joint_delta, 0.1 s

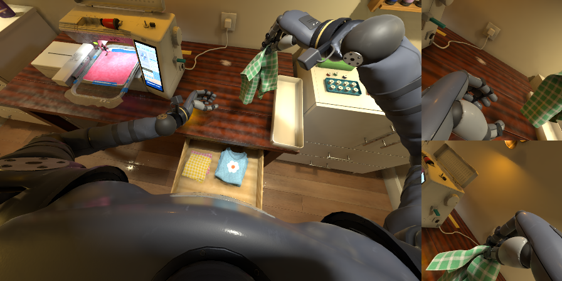R joints 61 47 -48 123 53 -55 29, 545 -72 536, 40 34 -85, 65 56 52, 0, tips 14 44 125, 21 54 126, 1 50 127, -13 47 122, -28 49 110. L joints 26 52 -63 124 -22 -37 151, 491 70 343, 36 -87 -33, -92 -39 0, 32, tips 14 -24 124, 21 -71 125, 4 -70 125, -13 -71 121, -27 -72 110. Torso joints 658. Base. Camera 110 11 802, 41 8 -91, 19 -98 0

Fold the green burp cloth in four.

R507512496473582542418500t507542477i498476489m504486492r500501500l500500500 L514496495491517515488499t500500500i500500500m500500500r500500500l500500500 B500500500
